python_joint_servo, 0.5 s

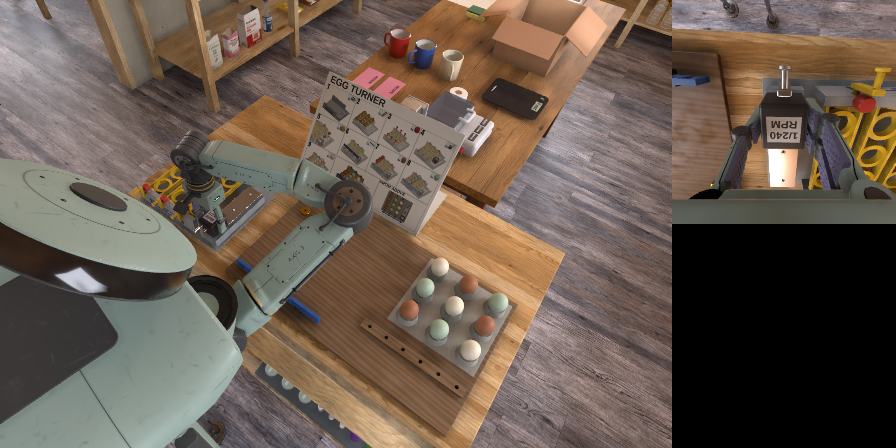R joints 9 109 -76 127 -67 90 -73, 413 306 68, 0 0 -100, -22 97 0, 47. Torso joints 621. Base. Camera 144 -388 985, 44 41 -80, 73 -68 4
arm.servo_j([0.165, 1.901, -1.321, 2.223, -1.162, 1.563, -1.270])
arm.gripper.move(0.047)
torso.move(0.621)
base.move(0.000, 0.000, 0.000)

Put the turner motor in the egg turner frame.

arm.servo_j([0.162, 1.888, -1.352, 2.236, -1.192, 1.544, -1.263])
arm.gripper.move(0.038)
